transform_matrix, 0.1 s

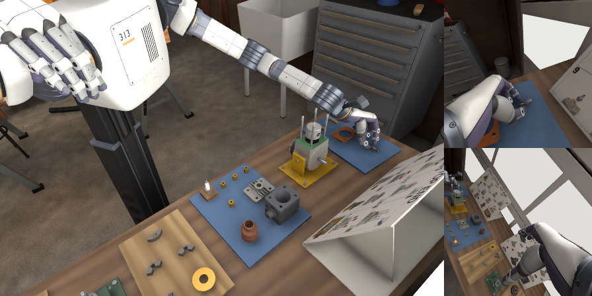R 292 -344 494, 0 0 -100, 100 0 0, 96, tips 15 -12 123, 21 106 124, 4 106 125, -13 107 122, -28 104 102. L 750 213 24, 41 -28 -87, -56 -83 0, 6, tips 15 -32 124, 16 -63 125, 6 -43 74, -10 -40 66, -21 -39 59. Base. Camera 659 -577 668, -37 65 -67, 91 41 -10
right matrix: 0.001 1.000 0.001 0.292 1.000 -0.001 -0.001 -0.344 -0.001 0.001 -1.000 0.494; gripper: 0.096; thumb: 0.015 -0.012 0.123; index: 0.021 0.106 0.124; middle: 0.004 0.106 0.125; ring: -0.013 0.107 0.122; little: -0.028 0.104 0.102
left matrix: 0.716 -0.562 0.415 0.750 -0.487 -0.827 -0.281 0.213 0.501 -0.001 -0.865 0.024; gripper: 0.006; thumb: 0.015 -0.032 0.124; index: 0.016 -0.063 0.125; middle: 0.006 -0.043 0.074; ring: -0.010 -0.040 0.066; little: -0.021 -0.039 0.059
base: 0.000 0.000 0.000

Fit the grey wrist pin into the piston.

right matrix: 0.001 1.000 0.002 0.292 1.000 -0.001 -0.001 -0.344 -0.001 0.002 -1.000 0.495
left matrix: 0.716 -0.562 0.415 0.750 -0.486 -0.827 -0.281 0.213 0.501 -0.001 -0.865 0.025; thumb: 0.015 -0.029 0.125; index: 0.015 -0.063 0.125; middle: 0.006 -0.043 0.075; ring: -0.010 -0.040 0.067; little: -0.021 -0.039 0.060
